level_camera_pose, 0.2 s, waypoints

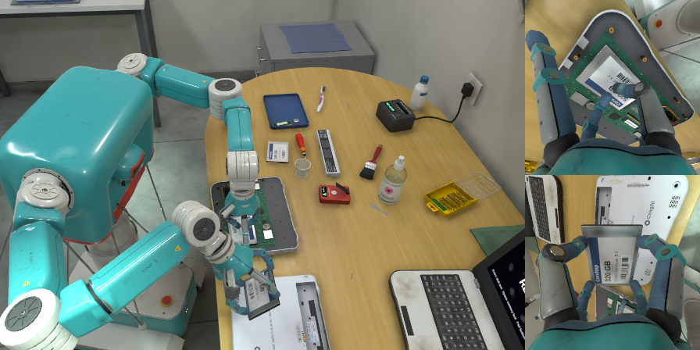R 11 766 463, 53 85 -8, -70 48 53, 87, tips 0 -50 123, 51 0 123, 0 50 124, -52 0 123. L -28 875 716, -1 100 0, -99 -1 -16, 6, tips 0 9 121, 92 0 112, 0 -10 121, -94 0 111. Base. Camera 1674, 2 69 72, 100 -3 0
R503692366553585492430548553087t500500500i500500500m500500500r500500500 L493719429499600500401499484006t500500500i500500500m500500500r500500500 B500500500

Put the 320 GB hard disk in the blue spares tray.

R503691366553585492430548553072t500534492i447500480m500447481r553500481 L493719429499600500401499484000t500502502i504500497m500498502r497500497
